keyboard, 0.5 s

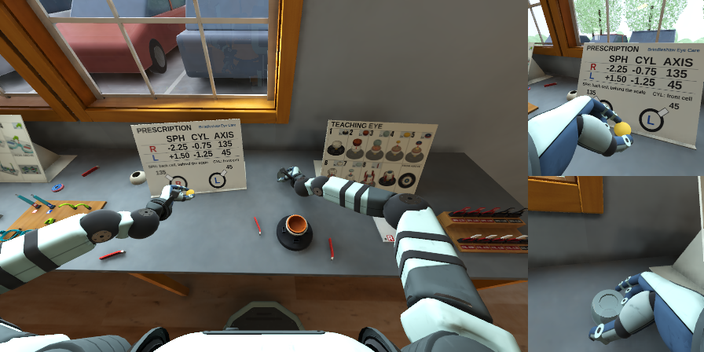R 95 613 541, -57 70 43, 61 1 79, 47, tips 13 -2 104, 13 80 105, 5 37 62, -8 34 56. L -261 500 358, 52 67 53, 71 0 -71, 13, tips 13 -22 104, 13 -58 105, 5 -37 57, -8 -35 50. Base. Head 0 49. Camera 649, 0 75 66, 100 0 0

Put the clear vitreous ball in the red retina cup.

R> f1 x9 thumb 0 6 1 index 0 -8 0 L> x13
